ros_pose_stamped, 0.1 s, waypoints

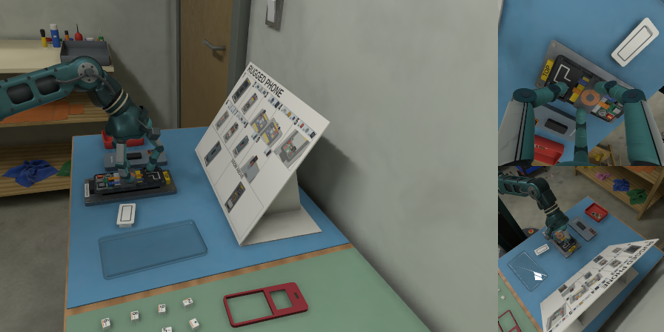R 497 3 54, 6 -2 -100, -94 33 -6, 51, tips 0 -34 152, 29 17 153, -29 17 153. Base. Camera 192 -693 498, 61 62 -49, 75 -66 9
pose: {position: {x: 0.4974, y: 0.0029, z: 0.0538}, orientation: {x: -0.578, y: 0.815, z: -0.026, w: 0.018}}
gripper: {position: 0.0505}
thumb: {thumb_x: 0.0000, thumb_y: -0.0336, thumb_z: 0.1521}
index: {index_x: 0.0288, index_y: 0.0166, index_z: 0.1531}
middle: {middle_x: -0.0293, middle_y: 0.0169, middle_z: 0.1527}
base: {forward: 0.0000, left: 0.0000, turn_left: 0.000}

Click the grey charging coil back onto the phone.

pose: {position: {x: 0.4965, y: 0.0030, z: 0.0577}, orientation: {x: -0.578, y: 0.815, z: -0.027, w: 0.020}}
gripper: {position: 0.0497}
thumb: {thumb_x: 0.0000, thumb_y: -0.0337, thumb_z: 0.1521}
index: {index_x: 0.0287, index_y: 0.0161, index_z: 0.1523}
middle: {middle_x: -0.0288, middle_y: 0.0172, middle_z: 0.1529}
base: {forward: 0.0002, left: 0.0000, turn_left: 0.000}
